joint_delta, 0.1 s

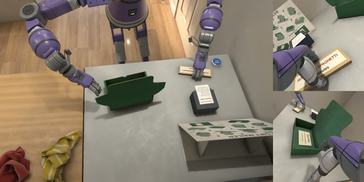R joints 49 82 -30 108 104 -58 -41, 430 -325 152, -1 -1 -100, 55 83 -1, 96, tips 15 -12 123, 21 106 124, 4 106 125, -12 107 121. L joints 13 70 -16 118 51 -40 14, 401 302 15, 0 -1 -100, -92 39 0, 55, tips 16 -11 124, 21 -80 125, 4 -81 125, -13 -81 121. Torso joints 445. Base. Camera 951 -199 1030, -44 11 -89, 24 97 -1

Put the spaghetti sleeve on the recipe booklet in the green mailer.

R499501500500501501499500t500500500i500500500m500500500r500500500 L490533524527517492522485t501477497i500514498m500507499r500502500 B500500500
